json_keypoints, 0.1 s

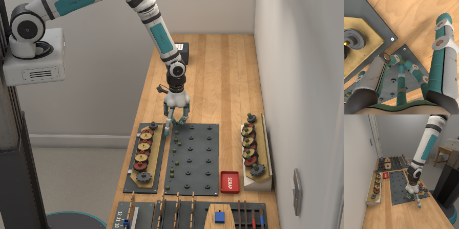R 582 22 28, 0 0 -100, 95 -30 0, 10, tips 0 -13 146, 101 -33 139, 8 11 147, -8 10 147, -101 -33 138. Base. Camera 293 -1779 1173, 12 84 -52, 99 -17 -4
{"arm": {"points": [581.8, 21.9, 147.9, 567.4, 26.5, 27.9, 596.4, 17.5, 27.9], "thumb": [0.0, -13.4, 146.4], "index": [100.8, -32.7, 139.2], "middle": [8.3, 10.8, 146.7], "ring": [-7.5, 10.0, 146.5], "little": [-100.8, -32.6, 138.5]}, "base": [0.0, 0.0, 0.000]}

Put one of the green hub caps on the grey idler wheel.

{"arm": {"points": [566.2, 20.9, 183.9, 556.7, 23.9, 63.9, 575.8, 18.0, 63.9], "thumb": [0.0, -9.4, 144.4], "index": [98.3, -31.9, 140.9], "middle": [6.3, 7.8, 144.6], "ring": [-5.5, 7.0, 144.5], "little": [-94.8, -30.6, 142.5]}}
